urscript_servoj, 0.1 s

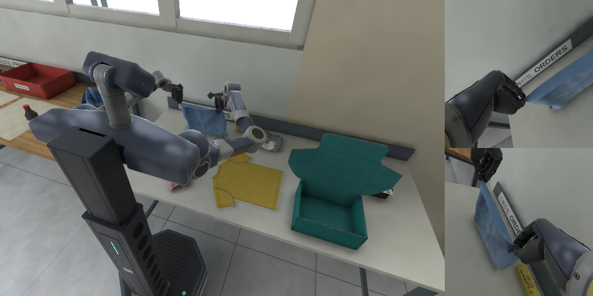R joints 29 83 -68 65 80 -62 -8, 663 -101 217, 10 8 -99, 76 64 13, 0, tips 15 40 123, 21 54 125, 4 56 124, -13 52 122, -28 53 109. L joints 29 76 -62 77 43 -76 35, 662 152 214, 12 -1 -99, -99 6 -12, 0, tips 15 -39 124, 22 -51 126, 4 -45 124, -13 -47 122, -28 -49 109. Torso joints 545. Base. Camera -417 -473 923, 72 22 -66, 33 -94 4
servoj([0.5090, 1.4461, -1.1931, 1.1384, 1.3882, -1.0842, -0.1429]) # right
rq_move(255) # right
set_thumb([0.015, 0.040, 0.123]) # right
set_index([0.021, 0.054, 0.125]) # right
set_middle([0.004, 0.056, 0.124]) # right
set_ring([-0.013, 0.052, 0.122]) # right
set_little([-0.028, 0.053, 0.109]) # right
servoj([0.5091, 1.3252, -1.0792, 1.3467, 0.7550, -1.3321, 0.6039]) # left
rq_move(255) # left
set_thumb([0.015, -0.039, 0.124]) # left
set_index([0.022, -0.051, 0.126]) # left
set_middle([0.004, -0.045, 0.124]) # left
set_ring([-0.013, -0.047, 0.122]) # left
set_little([-0.028, -0.049, 0.109]) # left
set_torso([0.545])
set_base([0.000, 0.000, 0.0000])

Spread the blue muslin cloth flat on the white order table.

servoj([0.5508, 1.3990, -1.2148, 1.2242, 1.3507, -1.0728, -0.1037]) # right
set_thumb([0.016, 0.042, 0.122]) # right
set_index([0.020, 0.051, 0.124]) # right
servoj([0.5367, 1.2800, -1.1003, 1.4121, 0.7320, -1.3532, 0.6270]) # left
set_thumb([0.016, -0.048, 0.121]) # left
set_index([0.021, -0.044, 0.123]) # left
set_ring([-0.013, -0.048, 0.122]) # left
